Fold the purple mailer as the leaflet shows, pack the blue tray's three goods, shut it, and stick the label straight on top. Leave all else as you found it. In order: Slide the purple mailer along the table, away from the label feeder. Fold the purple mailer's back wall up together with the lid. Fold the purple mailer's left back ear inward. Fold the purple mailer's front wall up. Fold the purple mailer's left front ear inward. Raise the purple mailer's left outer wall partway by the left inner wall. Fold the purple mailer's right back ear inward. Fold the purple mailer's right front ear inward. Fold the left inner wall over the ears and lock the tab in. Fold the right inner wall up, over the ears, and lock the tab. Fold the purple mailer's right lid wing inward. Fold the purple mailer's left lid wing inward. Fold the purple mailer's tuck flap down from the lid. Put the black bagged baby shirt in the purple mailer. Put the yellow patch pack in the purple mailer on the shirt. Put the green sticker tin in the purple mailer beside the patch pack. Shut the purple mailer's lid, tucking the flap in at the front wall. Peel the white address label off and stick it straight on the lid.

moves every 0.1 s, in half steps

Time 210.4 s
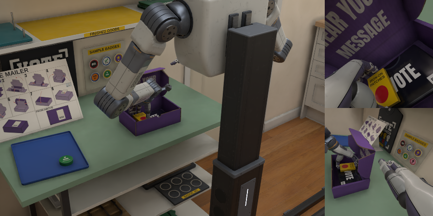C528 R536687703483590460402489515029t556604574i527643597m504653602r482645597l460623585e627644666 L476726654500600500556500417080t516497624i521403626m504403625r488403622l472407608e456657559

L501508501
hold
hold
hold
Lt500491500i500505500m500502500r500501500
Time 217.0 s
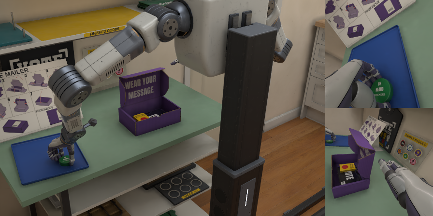C528 R536687703483590460402488515029t556604574i527643597m504653602r482645597l460623585e627644666 L403731575500600500576500435052t515488625i521422625m504422625r487424622l472423609e435619508

Lt501491499i500504499m500499500
Lt501486498i500507499m500501499
Lt501486498m500504499
Li500508499m500505499r500501500l500501500
L500502500m500505500
Lt500487499
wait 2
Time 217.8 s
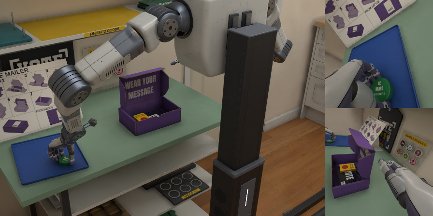C528 R536687703483590460402488515029t556604574i527643597m504653602r482645597l460623585e627644666 L404731575500600500576500435049t515485624i521422625m504422625r487427622l472425609e434619508

L500472500
L503442503
L510418512500502500500
L525414523500506500500
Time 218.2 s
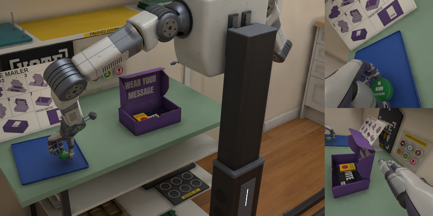C528 R536687703484590460402489515029t556604574i527643597m504653602r482645597l460623585e627644666 L404722576500600500575500434049t515485625i521422625m504421625r487427622l472425609e432611506

L543416539500508500500
L559430554500510500500
L572452569500512500500e493502510
L581476574500512500500e495530523
